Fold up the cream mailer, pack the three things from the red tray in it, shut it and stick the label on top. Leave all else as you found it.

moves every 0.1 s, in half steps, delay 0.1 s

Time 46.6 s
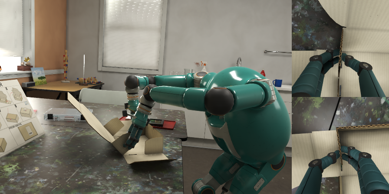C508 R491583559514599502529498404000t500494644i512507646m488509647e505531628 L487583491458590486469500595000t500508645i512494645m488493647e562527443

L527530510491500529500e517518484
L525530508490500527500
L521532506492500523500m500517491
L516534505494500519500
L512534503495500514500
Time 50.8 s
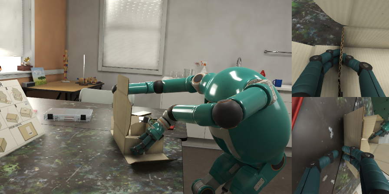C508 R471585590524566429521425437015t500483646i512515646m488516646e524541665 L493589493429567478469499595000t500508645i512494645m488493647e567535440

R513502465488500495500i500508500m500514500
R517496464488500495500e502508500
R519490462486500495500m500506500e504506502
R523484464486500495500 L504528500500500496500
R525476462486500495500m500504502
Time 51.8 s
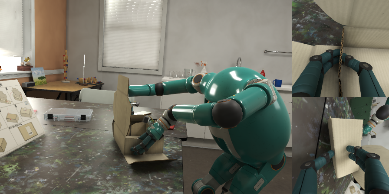C508 R483574569527550418515414452033t500476646i512524647m488528647e524544664 L493589493429567477469500595000t500508645i512494645m488493647e566535441

R520498452516500505500t500507498i500495499m500495498 L504528500502500496500
R518504452527500510500
R517508462536500519500i500493498m500497499 L502528500501500494500
R514510477542502524500t500501500i500494499m500499500
R513512487547502528500t500499501i500495499
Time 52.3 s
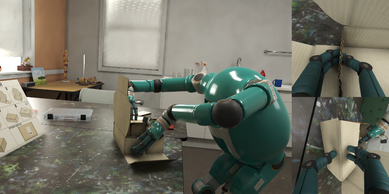C508 R487575559519573434525431431025t500482644i512524647m488524645e518536659 L493589493430568478469500595000t500508644i512494645m488493647e566535441

R511514491549504532500t500498501i500496499m500501500
R512516495547506532500t500498501i500497500m500502501 L504528500501500494500
R510518497547506532500t500498501e472470452
R510522499547508534500i500499501e471476446
R508526501543510534500i500498500m500501500 L504528500501500494500
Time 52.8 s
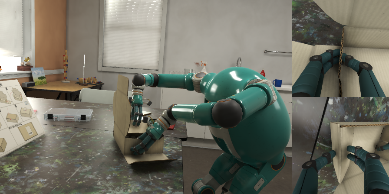C508 R490579559491595471534475409028t500479645i512524647m488526646e511527648 L493589493430568478469499595000t500508644i512494645m488493647e566534441

R508532503531508531500t500499500
R507536505518506522500t500497500i500498500m500497500 L504528500501500492500
R503526506509504511500
R498516504504502504500
Ri500495499 L504528500
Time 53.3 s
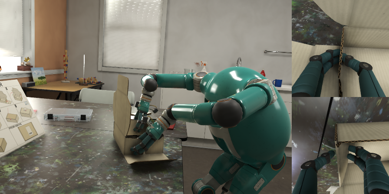C508 R492584559474595486532495405031t500477645i512526647m488524646e508528641 L493589493430568478470500595000t500508644i512494645m488493647e566534441

Rt500499500i500494499
R497508506t500504500i500498499m500500501
Ri500499500m500501500
R496510504504500500500t500505500
Rt500505500i500499500m500499500
R496510504506500499500t500505500i500499500m500499500
R496510504506502501500t500505500
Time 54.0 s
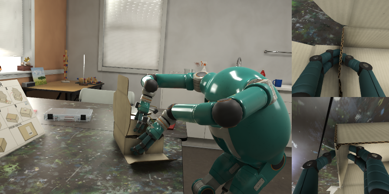C508 R492585559473596487532496405027t500482645i512528647m488525647e508529641 L493589493430568478469500595000t500507644i512494645m488493647e566534441

R496512502506502501500t500505500i500499500m500499500
R496514502506502499500t500501500
R496514502506502499500t500508497i500491498m500492498
R496514502506502501500t500516492i500484496m500484496
R496516502508502501500t500522488i500480494m500480493
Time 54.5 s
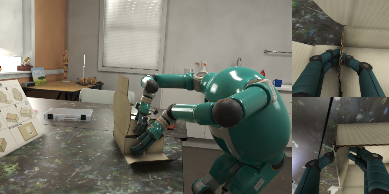C508 R492586559471595492531501405024t500486645i512528646m488525646e507529638 L493589493430568478469500595000t500508644i512494645m488493647e566534441

Rm500482494
Rt500519490m500483494
Rt500518492i500486496m500484495
hold
hold
